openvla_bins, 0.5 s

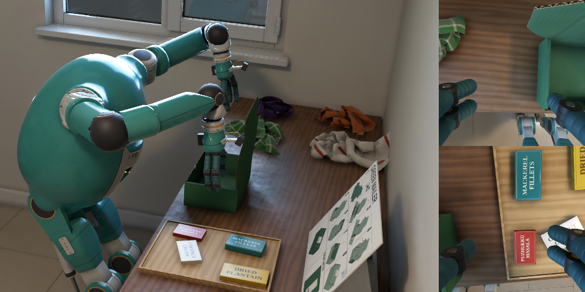R -2 91 1686, 9 93 37, -26 38 -89, 73, tips 0 -46 145, 12 45 147, -12 44 146. L 37 -150 2106, 18 92 34, -24 38 -90, 72, tips 0 45 146, 12 -43 147, -12 -44 146. Base. Camera 1787, 7 -91 -41

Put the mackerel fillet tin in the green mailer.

185 189 113 133 127 152 149 128 128 128 128 128 128 128 128 128 128 128 128 128 128 128 145 128 128 128 128 128 128 128 128 128 128 128 128
